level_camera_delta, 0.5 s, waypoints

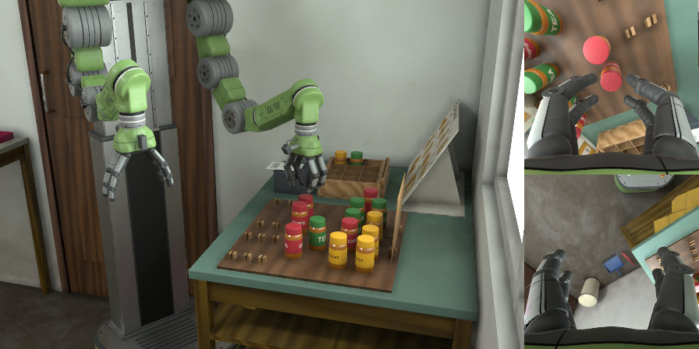R -302 481 1288, 0 100 0, 80 0 60, 126, tips 18 -74 147, 18 74 147, -18 74 147, -18 -74 147. L 110 574 1528, -1 100 0, -70 -1 72, 40, tips 19 28 147, 18 -28 146, -18 -28 147, -18 28 147. Base. Camera 1502, -1 33 94, 100 2 0

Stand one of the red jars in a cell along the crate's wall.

R500500500 L502519501500500500501i500500500m500500500r500500500 B500500500
